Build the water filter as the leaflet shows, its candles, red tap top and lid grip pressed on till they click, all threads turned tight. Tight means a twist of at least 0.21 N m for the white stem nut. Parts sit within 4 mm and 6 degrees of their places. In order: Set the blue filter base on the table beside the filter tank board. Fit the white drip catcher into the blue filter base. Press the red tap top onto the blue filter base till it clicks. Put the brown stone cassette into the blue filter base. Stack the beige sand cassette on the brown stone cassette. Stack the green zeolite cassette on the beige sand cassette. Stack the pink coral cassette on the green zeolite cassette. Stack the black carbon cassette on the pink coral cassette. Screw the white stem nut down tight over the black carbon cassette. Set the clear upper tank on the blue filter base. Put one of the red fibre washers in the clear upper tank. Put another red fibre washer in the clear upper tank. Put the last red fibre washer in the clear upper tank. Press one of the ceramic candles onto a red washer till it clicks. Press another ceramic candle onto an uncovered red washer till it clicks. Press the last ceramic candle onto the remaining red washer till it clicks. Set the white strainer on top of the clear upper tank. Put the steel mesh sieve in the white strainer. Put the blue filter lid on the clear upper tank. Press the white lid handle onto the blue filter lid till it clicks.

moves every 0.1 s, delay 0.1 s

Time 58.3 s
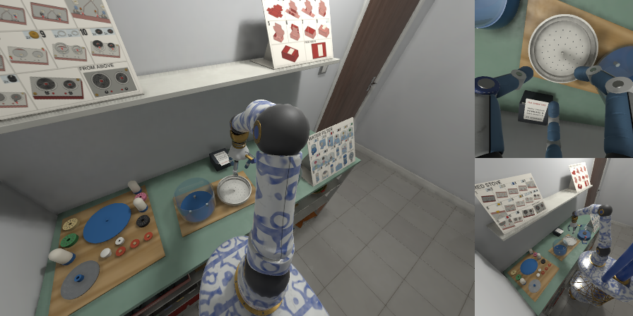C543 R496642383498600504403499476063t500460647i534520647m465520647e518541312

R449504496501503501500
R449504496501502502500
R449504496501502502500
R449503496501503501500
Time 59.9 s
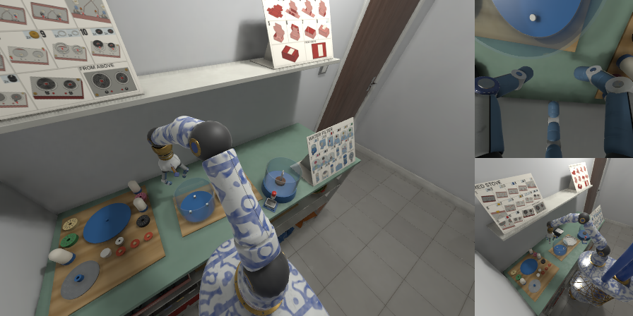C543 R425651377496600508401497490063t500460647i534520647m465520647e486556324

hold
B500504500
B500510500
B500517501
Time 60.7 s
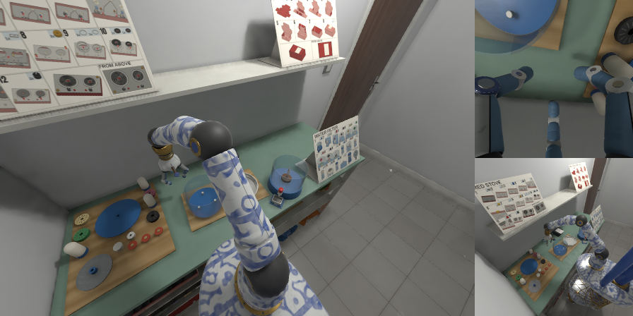C543 R424651377495600508401496489063t500460647i534520647m465520647e486556324

B499545501
B500547502
B500549502
B499551502
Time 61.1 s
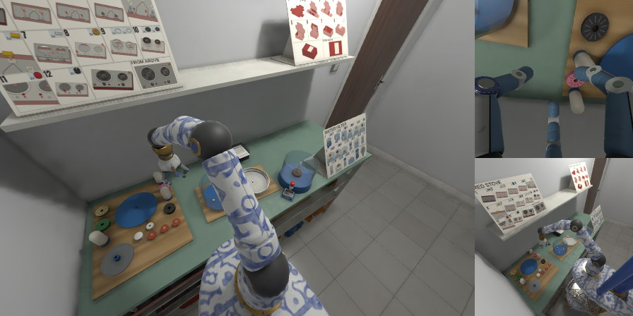C543 R424651377495600508401496489063t500460647i534520647m465520647e486556324

B499552502
B499551502
B499548501
B500545501
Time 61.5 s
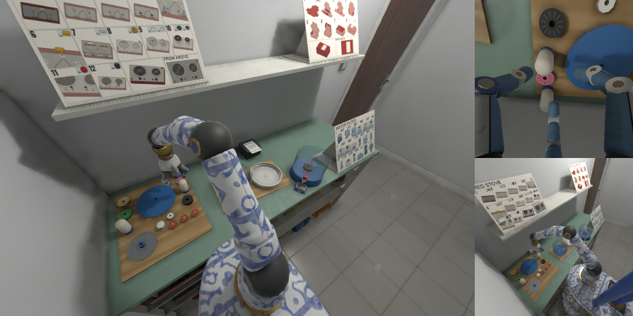C543 R425651377495600508401496489063t500460647i534520647m465520647e489556326

B500541501
B499536501
B499530501
B500525501
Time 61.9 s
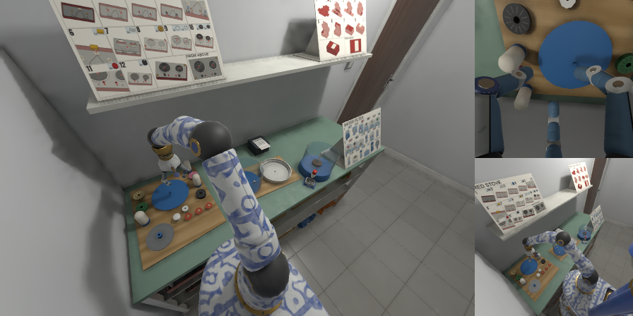C543 R425651377495600508401496489063t500460647i534520647m465520647e487556325

B500518501
B500511501
B501505500
B505508500
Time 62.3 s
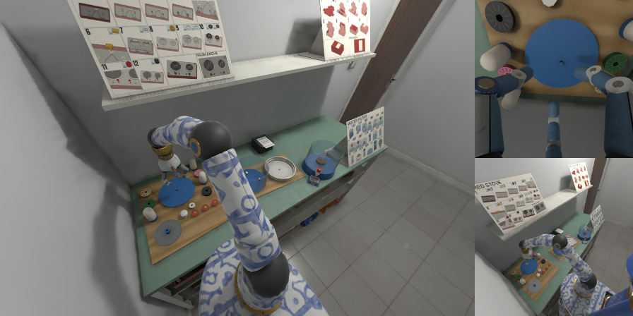C543 R425651377495600508401496489063t500460647i534520647m465520647e486556325

B510515500
B512517500
B508510500
hold
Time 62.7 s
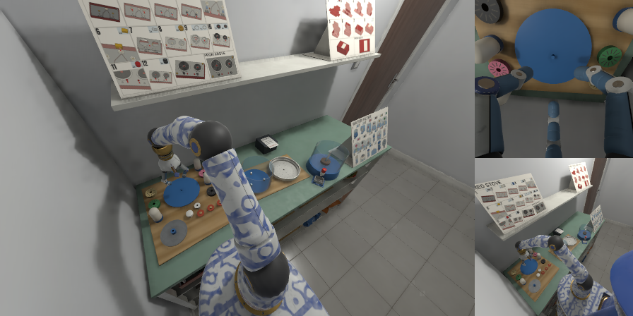C543 R425651377496600508401497489063t500460647i534520647m465520647e487556324

hold
hold
hold
hold
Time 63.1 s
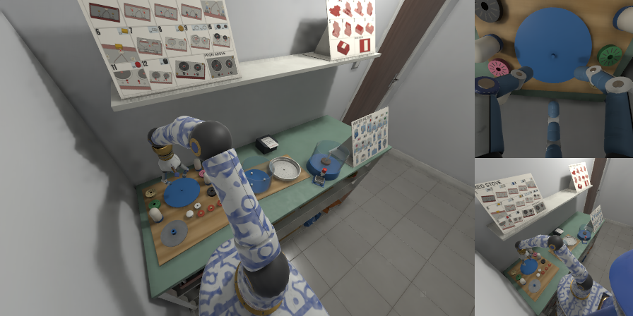C543 R425651377495600508401496489063t500460647i534520647m465520647e486556324

hold
hold
R488505500500501500500
R474511499500502500500
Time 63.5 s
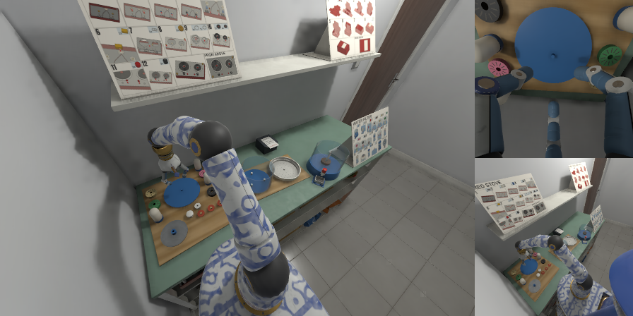C543 R422651377495600508401496490063t500460647i534520647m465520647e484558325

R462516499501502501500
R456518499501503501500
R454519499501504501500
R453520499501503502500
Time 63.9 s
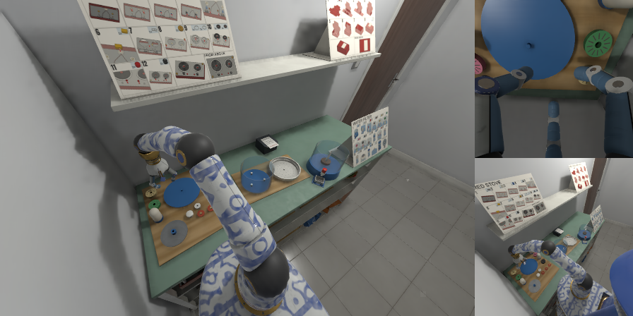C543 R407658376496600508400496494063t500460647i534520647m465520647e475566327

R453520498502503502500
R456519499502503501500
R464515499501503501500
R474511500501502502500
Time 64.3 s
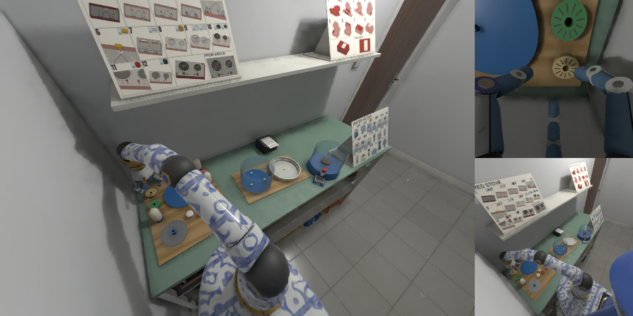C543 R386667376495599510400495499063t500460647i534520647m465520647e457590327

R487505500
hold
hold
hold
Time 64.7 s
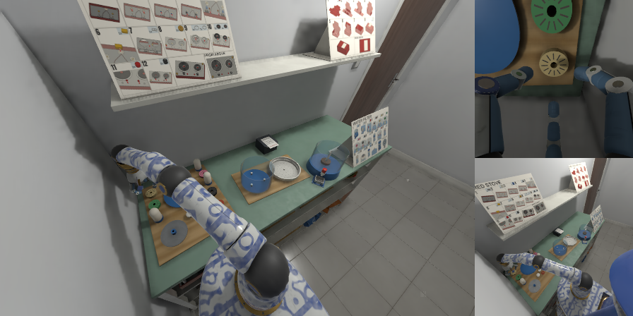C543 R382669376494599510400494500063t500460647i534520647m465520647e454595326

R499512500
R499524500
R499530500
R500529500t500504500i497498500m503499500
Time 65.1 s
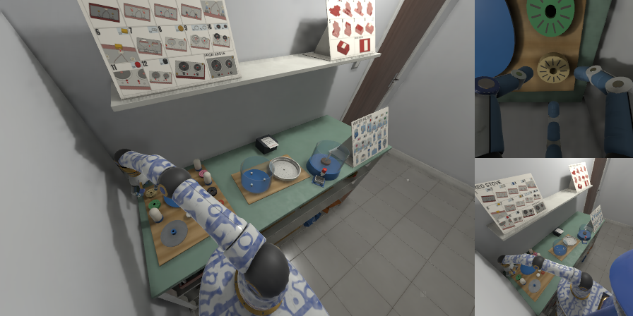C543 R382677376494599510400494500063t500460647i534520647m465520647e454599326

R500523500t500509500i495497500m508496500
R500515501t500506500m505497500
R501508500t500506500i495497500m505497500
Rt500501500i495497500m501499500
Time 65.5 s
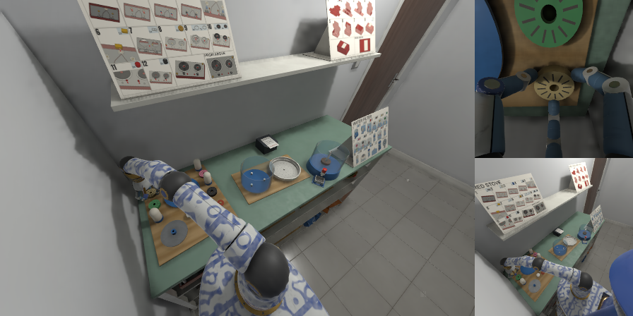C543 R382685376494599510400494500052t500467647i530517647m470517647e453603327

Rt500504499i496498499m505497499
R500500501t500507497i492495497m510494496
Rt500511496i488492495m515492494
hold
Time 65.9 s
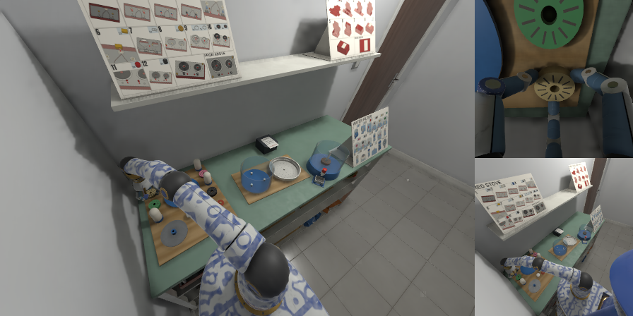C543 R382685376494599510400494500048t500469646i528516646m472516646e453603327

Ri488493496
Ri487494496m513492496
hold
hold
R503486500
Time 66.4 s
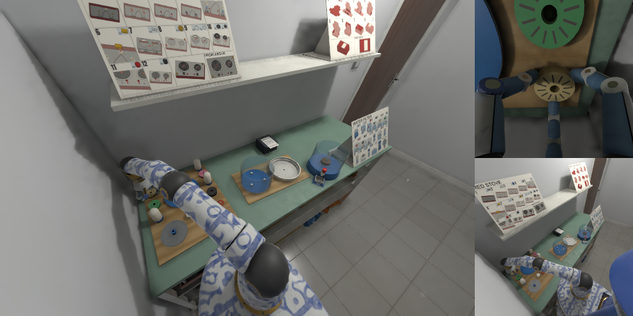C543 R382685376494599510400494500048t500469646i528516646m472516646e453603327

R510473501
R527474504
R544482506
R552486507
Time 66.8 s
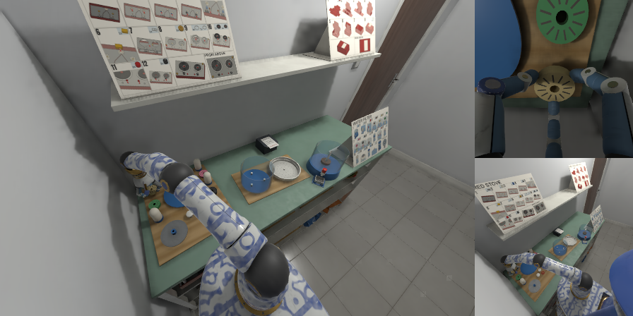C543 R391676377493599511400493500048t500469646i528516646m472516646e462584329

R554487506
R554487507
R553488507
R553488507
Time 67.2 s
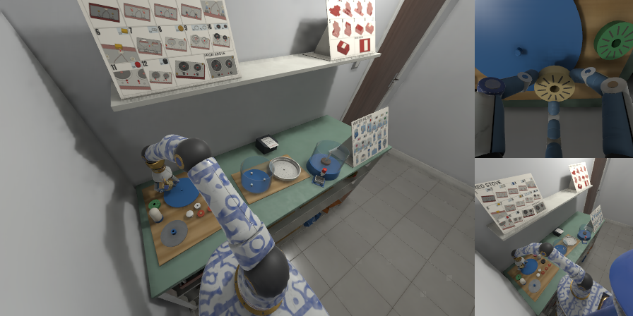C543 R414670380493599511400493500048t500469646i528516646m472516646e477567330

R553488507
R554488507
R553488508
R553488508i487495495
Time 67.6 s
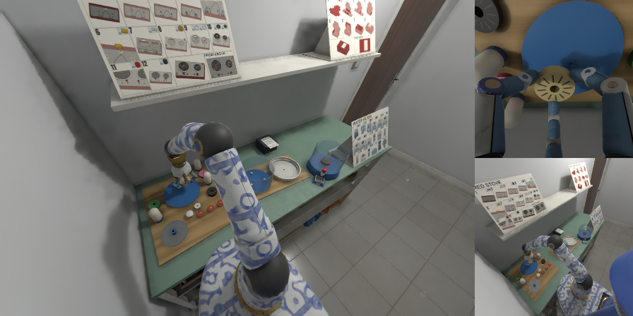C543 R438665383493599511400493500048t500469646i528516646m472516646e492556328

R553488507
R553488507
R552488507
R553488508
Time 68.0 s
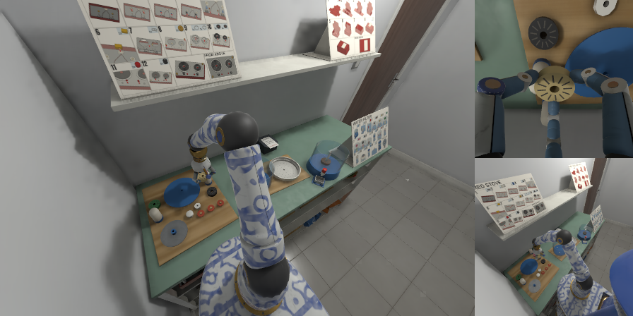C543 R459660386493599511400493500048t500469646i527516646m471516647e503551325

R554488508
R553488507
R553488507
R553489507
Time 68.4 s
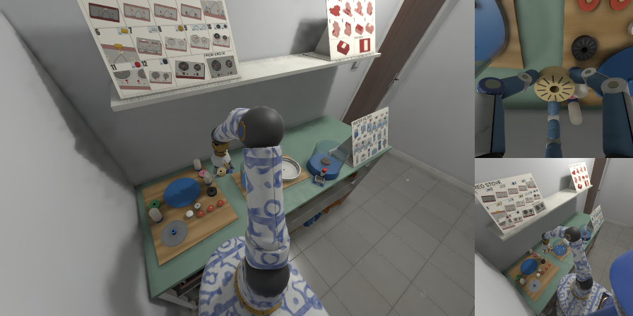C543 R482655389493599511400493500048t500469646i527516646m471516647e515546321

R553490507
R553491507
R553492508
R553493508500501499500
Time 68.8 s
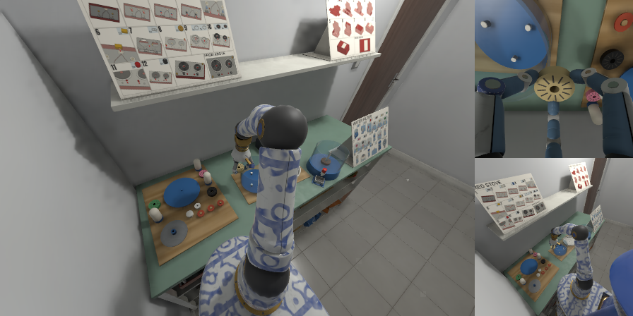C543 R509650393493599511400493500048t500469646i527516646m471516647e526544318

R554494507
R553494507500500499500
R554494507
R554494507
